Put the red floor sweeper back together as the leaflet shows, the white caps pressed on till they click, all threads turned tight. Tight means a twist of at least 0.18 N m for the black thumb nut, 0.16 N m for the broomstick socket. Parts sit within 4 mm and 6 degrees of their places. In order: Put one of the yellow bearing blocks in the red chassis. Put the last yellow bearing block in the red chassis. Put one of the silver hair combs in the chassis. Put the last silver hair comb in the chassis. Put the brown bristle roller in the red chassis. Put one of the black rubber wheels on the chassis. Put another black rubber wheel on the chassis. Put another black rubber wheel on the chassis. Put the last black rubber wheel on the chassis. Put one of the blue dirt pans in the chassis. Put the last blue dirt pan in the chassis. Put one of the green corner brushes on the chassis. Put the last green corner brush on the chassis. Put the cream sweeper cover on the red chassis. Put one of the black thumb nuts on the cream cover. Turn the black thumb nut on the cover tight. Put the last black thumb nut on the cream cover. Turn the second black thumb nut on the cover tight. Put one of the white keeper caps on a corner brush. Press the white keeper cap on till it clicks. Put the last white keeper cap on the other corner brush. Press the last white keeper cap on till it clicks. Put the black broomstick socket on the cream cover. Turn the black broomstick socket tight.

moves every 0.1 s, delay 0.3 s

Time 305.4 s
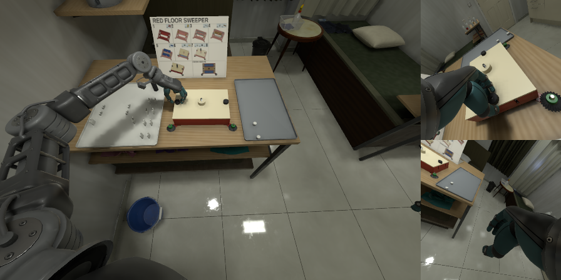C561 R623588248500600500520500598036t515521624i524572626m506572625r490541566e608559137 L455628379499600500405499470034t515478624i524429626m506429625r490460566e379577301 E529561

L501500500500460499500
L501499500500458500500
L501500500500457500500
L501500501500452500500
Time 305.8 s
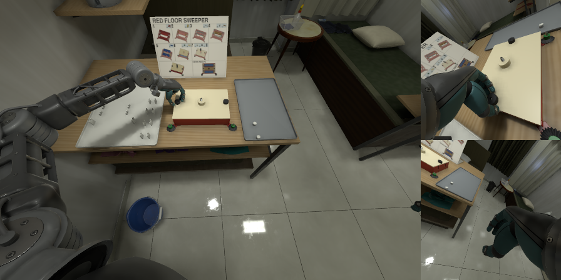C561 R623588248500600500520500598036t515521624i524572626m506572625r490541566e608559137 L455628379500600500437500422034t515478624i524429626m506429625r490460566e374575297 E529561

L500500502500445500500
L500500502500441500500e537512524
L500500502500440500500t500496500i500505500m500504500
L499500502500439501500t500495500i500506500m500505500
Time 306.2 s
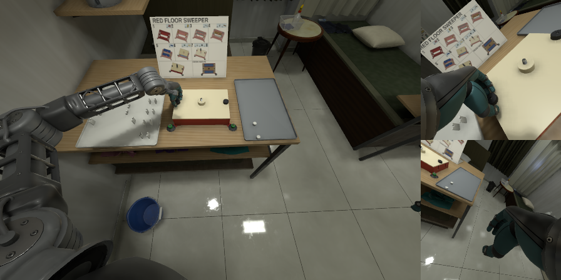C561 R623588248500600500520500598036t515521624i524572626m506572625r490541566e608559137 L455628379500600500497500400034t515478624i524429626m506429625r490460566e381579302 E529561

L500500501499441501500t500495500i500507500m500505500
L501500499499459501500t500496500i500505500m500505500
Lt500498499i500502499m500501499
L499501499500515501500t501487496i499507497m500506497r500500498e487494497
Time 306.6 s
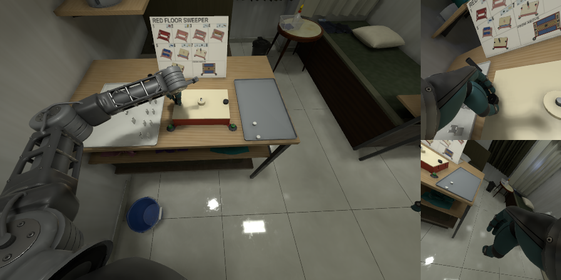C561 R623588248500600500520500598036t515521624i524572626m506572625r490541566e608559137 L455628380501600500573500432026t515474624i524434626m506433625r490460566e400584311 E529561

L499501499500541500500t503476492i498512496m499512495r500500497
L499500498500556500500t503472489i498514495m499514494r500500497
L499500498499560500500t502469487i497516494m499515493r500500497
L500500498499561500500t501470488i497515494m500514494r500500497
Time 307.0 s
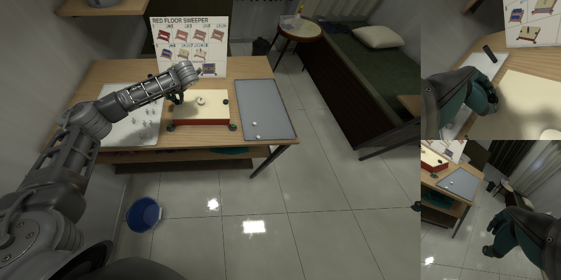C561 R623588248500600500520500598036t515521624i524572626m506572625r490541566e608559137 L455628379500600501579500439020t515471624i524437625m506434625r490460565e397583311 E529561

L500500499500560500500t501472488r500500497
L499500499500555499500t500474490i498514495m500513495r500500497
L499499499500548499500t500476491i498512496m499512495r500499497e481489486
L499500500500544499500t500478492r500499497
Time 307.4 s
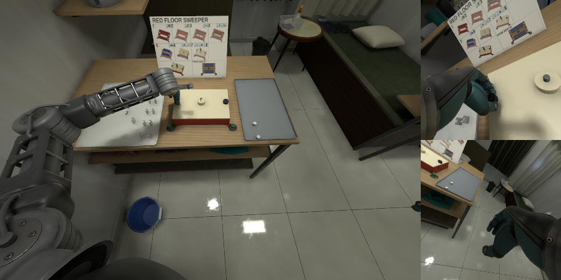C561 R623588248500600500520500598036t515521624i524572626m506572625r490541566e608559137 L455628379499600500507500400018t517470624i524438625m506435625r490460561e380578301 E529561

L499500500500542499500t500479492i498511496m500511495
L499500501500542499500t500480493i499510497m500511496r500499498
L499500501500542500500m500510496
L499500502500542500500m500510496r500498499
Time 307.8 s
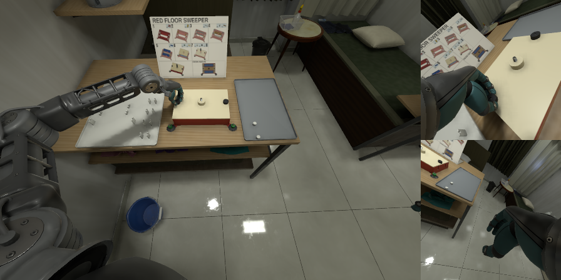C561 R623588248500600500520500598036t515521624i524572626m506572625r490541566e608559137 L455628379499600500443499418018t516470624i523438625m505435625r490459557e375575298 E529561

L500500502500543500500
L500500502500547500500t499481494i498509497e531509521
L500500502500553500500m500509497
L500500503500558500500
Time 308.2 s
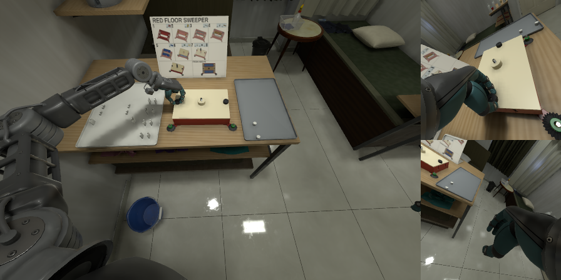C562 R623588248500600500520500598036t515521624i524572626m506572625r490541566e608559137 L455628379499600500404499472019t516470624i524438625m506435625r490457555e380578302 E529561

L500501503500560500500
L501500502499550500500t499490497i499505498m500505498
L501500501499527500500t500499500i500501500m500501500
L501500501500509501500t500502500i500499500m500498500
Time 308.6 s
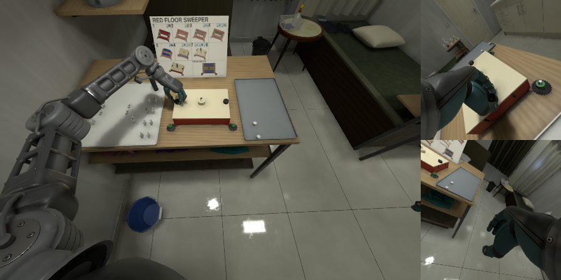C562 R623588248500600500520500598036t515521624i524572626m506572625r490541566e608559137 L455628379500600500408500539019t516470624i524438625m506435625r490456555e401581313 E529561

Lt499504500i500497500m500496500
Lt499505500i499494500m500495500r500501502
Lt498505500i499493500r500501505
Lt499503500m500499500r500501505
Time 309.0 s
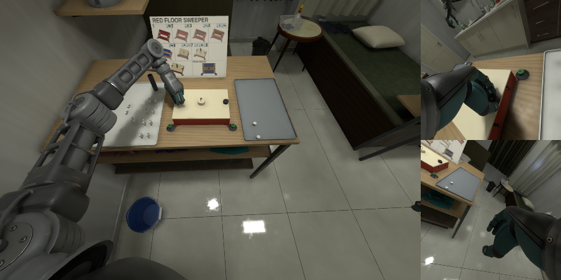C561 R623588248500600500520500598036t515521624i524572626m506572625r490541566e608559137 L455628379500600500427500568023t517472624i525436625m506433625r490456555e410580316 E529561

Lt499501500i500498500r500501505
L500500500500489500500r500501505
L501501500500467500500i500501500r500501504e458503485
L499501499500449500500r500501503
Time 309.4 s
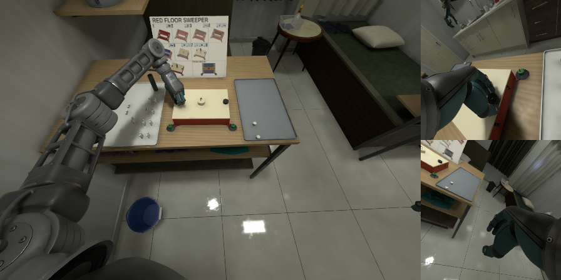C561 R623588248500600500520500598036t515521624i524572626m506572625r490541566e608559137 L455628379500600500427500568033t515478624i524429625m506429625r490458561e410580316 E529561

L498500498500441499500r500501502
L500498499500442498500
L502498499500448498500
L502499499500454499500
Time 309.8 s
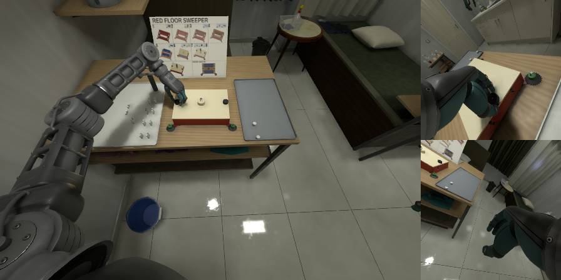C561 R623588248500600500520500598036t515521624i524572626m506572625r490541566e608559137 L455628379498600500403499525033t515477624i524429625m506430625r490459565e390581308 E529561

L501500499500457499500e478486485
L501500499501458499500
L501499499501459499500
L501500499500459499500
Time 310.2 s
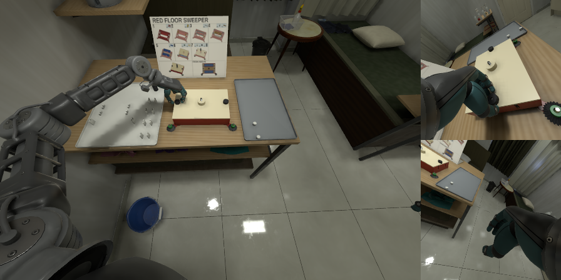C561 R623588248500600500520500598036t515521624i524572626m506572625r490541566e608559137 L455628379499600499415499448033t515477624i524430625m506430625r490460566e377576299 E529561

L500500500500458499500
L500500501499456500500
L500500501499450500500
L501500502500444500500
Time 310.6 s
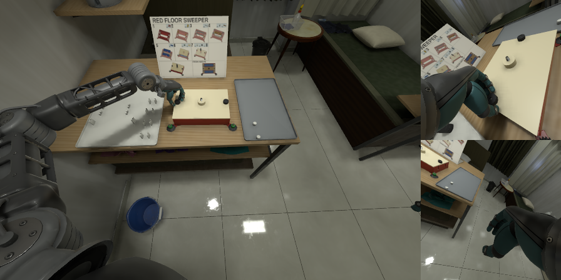C561 R623588248500600500520500598036t515521624i524572626m506572625r490541566e608559137 L455628379500600500452500413033t515477624i524430625m506430625r490460566e375575298 E529561

L501500502501440500500
L500500502500439500500t500495500i500505500m500504500
L499500501500439501500t500491500
L499500501499443501500t500496500i500505500m500504500e550510520
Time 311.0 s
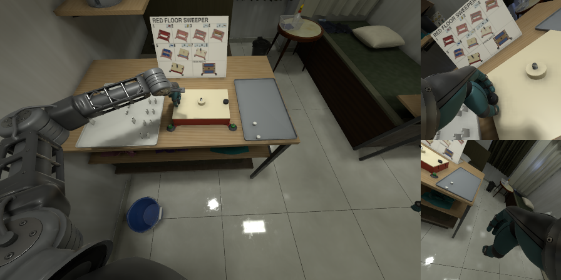C561 R623588248500600500520500598036t515521624i524572626m506572625r490541566e608559137 L455628379501600500532500405033t515477624i524430625m506430625r490460566e386580305 E529561

L500499500499463501500t500502500i500505500m500504500
L500499500499489501500t501500500i500501500m500502500
L500500499500521501500t502487497i499505498m500505498r500500499
L500501499500545500500t503474492i498511496m499511495r500500497
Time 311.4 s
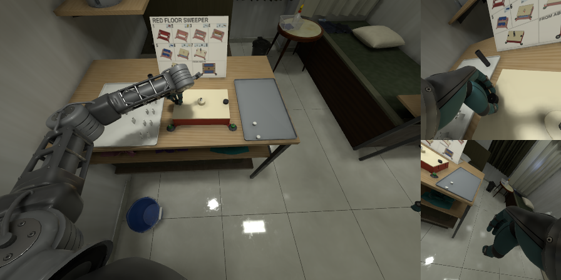C561 R623588248500600500520500598036t515521624i524572626m506572625r490541566e608559137 L455628379501600501586500449024t514473624i524435625m506433625r490460566e403585313 E529561

L500501498500557500500t503466486i497516494m499516493
L499500499499560500500t502469487r500500497
L499500499499561500500t501469487i498516494m500516493r500500497
L499500499500560500500t501470487r500500497e463482477
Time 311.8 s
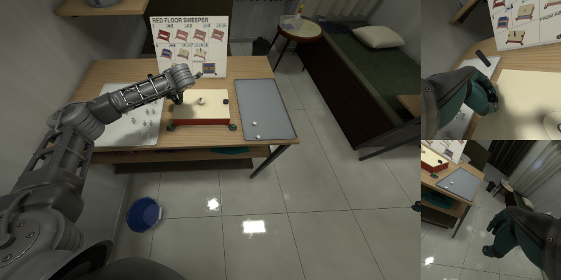C561 R623588248500600500520500598036t515521624i524572626m506572625r490541566e608559137 L455628379500600500562500422019t517470624i524437625m506435625r490460564e391582308 E529561

L499500499501554499500t500472489i498515495m500515494r500500497
L500499500500547499500t500474490i498513496m500514494r500499497
L500500500500543499500t499476491i498512496m500513495
L500500501500542499500t499478492i498511496m500512495r500499498
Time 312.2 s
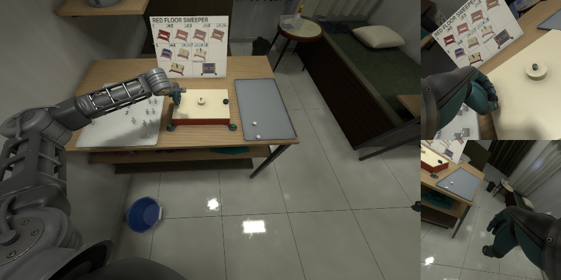C561 R623588248500600500520500598036t515521624i524572626m506572625r490541566e608558137 L455628379499600500474500403018t517469624i524437625m505435625r490460560e377576299 E529561

L499500501500541499500t499480493i498509497r500499498
L499500501500541500500t499480493m501511495
L500500502500542500500t499481493m501510496r500499499
L500500502500544500500
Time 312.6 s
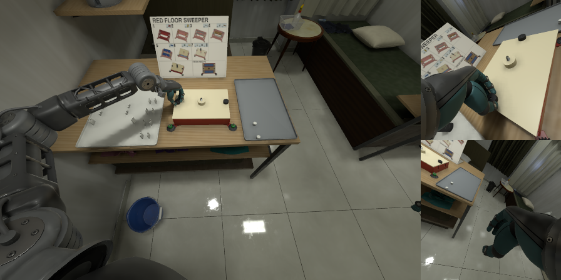C561 R623588248500600500520500598036t515521624i524572626m506572625r490541566e608559137 L455628379500600500424500435019t516470624i524438625m505435625r490458557e375576298 E529561

L500500502500548500500t499479493
L500500502500554500500t499478492m499511496
L500501503500559500500t499477492i498510497e559502531
L500501503500560501500
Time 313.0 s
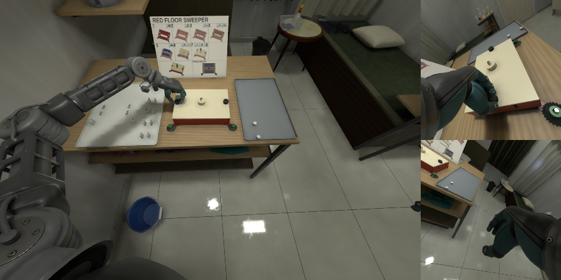C562 R623588248500600500520500598036t515521624i524572626m506572625r490541566e608559137 L455628379500600500401500483019t516470624i524437625m507435625r490457556e384580304 E529561

L501500502500546501500t499477492
L502500501499523501500
hold
Lt497478492m500512495
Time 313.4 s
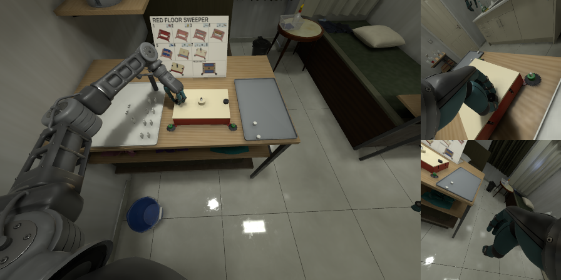C562 R623588248500600500520500598036t515521624i524572626m506572625r490541566e608559137 L455628379501600500420500559019t516470624i524437625m506435625r490457556e407580315 E529561

L501500500500500500500
hold
hold
hold
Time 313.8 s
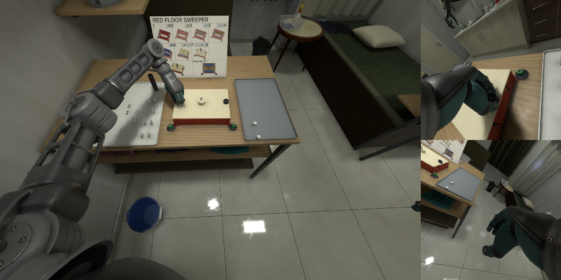C562 R623588248500600500520500598036t515521624i524572626m506572625r490541566e608559137 L455628379500600500427500568019t516470624i524437625m506435625r490457556e410579316 E529561

hold
Lt499488497i499506499m500507498
Lt500499500i500501500m500501500
Lt500502500i500498500m500498500
L501500501t500503500i500496500m500496500
Lt499505500i500494500m500495500r500501502
Lt499505500i499494500m500496500r500501505
Lm500499500r500501505
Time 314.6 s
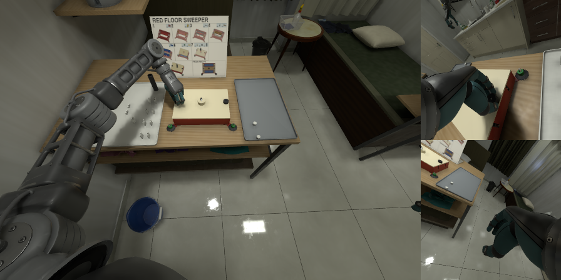C561 R623588248500600500520500598036t515521624i524572626m506572625r490541566e608559137 L455628379501600500427501568023t516472624i524435625m506433625r490457556e410579316 E529561

Li500499500r500501506
L500500500500489501500r500501505
L501501500500467501500r500501504
L500501499500449500500
